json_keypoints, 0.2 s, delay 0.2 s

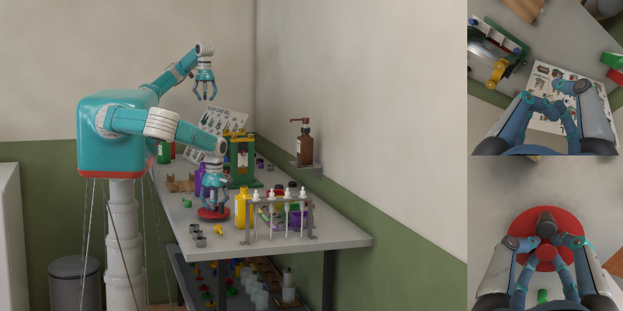R 386 -295 39, -1 0 -100, -100 9 1, 23, tips 0 -18 122, 19 0 123, 0 19 123, -17 0 122. L 309 348 345, -1 0 -100, -100 -9 1, 33, tips 0 22 123, -15 0 95, 0 -24 123, -29 0 123. Base. Camera 512 -2303 646, -3 98 -21, 100 3 0
{"right": {"points": [387.1, -294.8, 158.6, 407.6, -296.7, 38.4, 364.7, -292.9, 38.8], "thumb": [0.0, -17.7, 122.4], "index": [19.5, 0.0, 122.7], "middle": [0.0, 18.8, 122.8], "ring": [-17.1, 0.0, 122.3]}, "left": {"points": [309.4, 347.7, 465.0, 282.4, 345.6, 345.2, 335.0, 350.4, 344.9], "thumb": [0.0, 21.7, 123.3], "index": [-15.0, 0.0, 95.1], "middle": [0.0, -24.5, 123.3], "ring": [-28.7, 0.0, 123.4]}, "base": [0.0, 0.0, 0.000]}

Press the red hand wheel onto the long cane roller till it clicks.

{"right": {"points": [387.8, -294.8, 196.5, 401.1, -296.0, 76.4, 373.1, -293.5, 76.6], "thumb": [0.0, 4.3, 108.4], "index": [-13.5, 0.0, 99.7], "middle": [0.0, -15.2, 99.8], "ring": [13.9, 0.0, 100.3]}, "left": {"points": [309.0, 347.9, 465.1, 282.2, 345.7, 345.3, 334.4, 350.5, 345.0], "index": [-15.3, 0.0, 94.8], "middle": [0.0, -24.8, 123.4], "ring": [-28.4, 0.0, 123.3]}, "base": [0.1, 0.0, 0.000]}
